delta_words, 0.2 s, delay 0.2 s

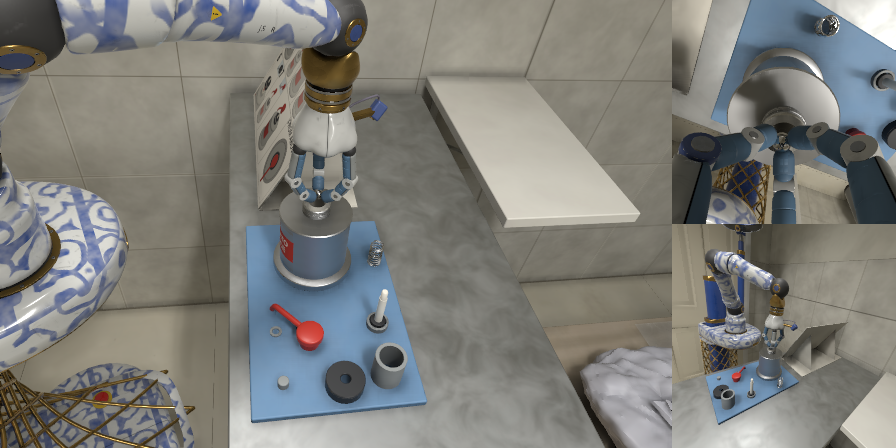R 17 475 560, -1 100 -1, 8 -1 -100, 11, tips 0 -15 145, 11 6 144, -12 6 145. Base. Camera 644, 6 69 72, 100 -9 0

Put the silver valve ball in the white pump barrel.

R down 3 near 1 tipaway 0 close 11t500505498i494496497m506497497 B500500500
